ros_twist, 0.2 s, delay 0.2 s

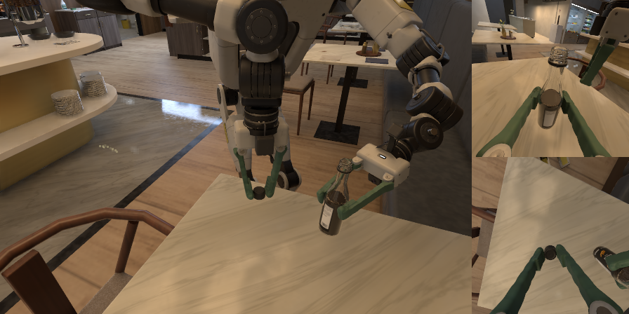R 574 -274 151, 1 0 -100, 23 97 0, 25. L 670 -150 152, 15 -93 -35, -99 -16 -1, 40. Camera 999 -478 538, -79 28 -54, 35 94 -2

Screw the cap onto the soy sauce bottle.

right_twist: {linear: {x: 0.059, y: 0.061, z: 0.193}, angular: {x: 0.00, y: -0.02, z: 1.67}}
right_gripper: {position: 0.000}
left_twist: {linear: {x: -0.002, y: -0.035, z: -0.001}, angular: {x: 0.01, y: -0.03, z: 0.00}}
left_gripper: {position: 0.031}
